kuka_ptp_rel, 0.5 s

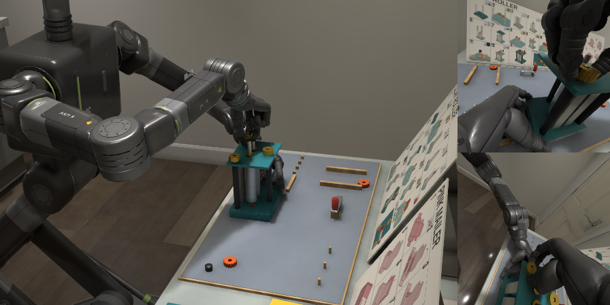R joints 92 24 -80 97 90 -62 -4, 458 49 168, 1 0 -100, 23 97 0, 17, tips 13 31 124, 24 64 126, 6 61 124, -10 40 62, -21 39 56. L joints 35 43 -50 110 43 -37 72, 487 55 27, 2 -77 -64, -100 -2 -1, 67, tips 16 8 124, 16 -104 124, 6 -45 63, -10 -43 56, -22 -42 51. Torso joints 250. Base. Camera 895 -1253 821, -31 84 -45, 94 32 -6

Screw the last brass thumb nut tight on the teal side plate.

R: PTP_REL {A1 6.26, A2 -6.50, A3 -7.17, A4 8.90, A5 -25.84, A6 -18.74, A7 67.37}
R: GRIP(2.2)
R: SET_thumb({thumb_x 0.9, thumb_y 1.0, thumb_z 0.0})
R: SET_middle({middle_x -0.1, middle_y 0.9, middle_z -0.4})
R: SET_ring({ring_x 0.2, ring_y 1.0, ring_z -3.7})
R: SET_little({little_x -0.2, little_y 1.0, little_z -3.8})
L: PTP_REL {A1 -0.07, A2 -0.08, A3 -0.12, A4 -0.31, A5 0.07, A6 0.23, A7 -0.17}
L: GRIP(52.5)
SET_torso({t1 1.3})
